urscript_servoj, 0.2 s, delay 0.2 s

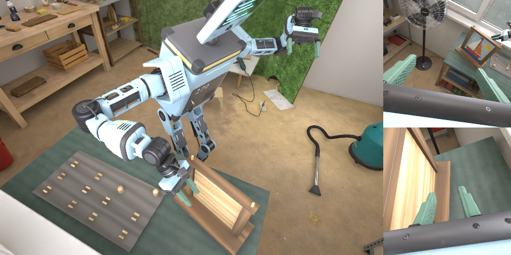R joints -46 82 68 117 -97 51 7, 466 -479 254, 63 16 -76, 25 -97 0, 42. L joints 88 66 -17 124 -74 76 11, 420 243 526, 54 -69 -48, -77 -64 5, 110. Torso joints 447. Base. Camera 688 -727 930, -49 51 -71, 70 71 3
servoj([-0.7984, 1.4264, 1.1836, 2.0462, -1.7004, 0.8985, 0.1186]) # right
rq_move(158) # right
servoj([1.5346, 1.1530, -0.2886, 2.1641, -1.2926, 1.3338, 0.1873]) # left
rq_move(0) # left
set_torso([0.447])
set_base([0.000, 0.000, 0.0000])

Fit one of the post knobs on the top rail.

servoj([-0.8066, 1.1597, 1.0762, 2.1249, -1.5902, 0.8557, -0.2986]) # right
servoj([1.5390, 1.1522, -0.2889, 2.1635, -1.2925, 1.3362, 0.1889]) # left
set_base([0.000, 0.000, -0.0003])
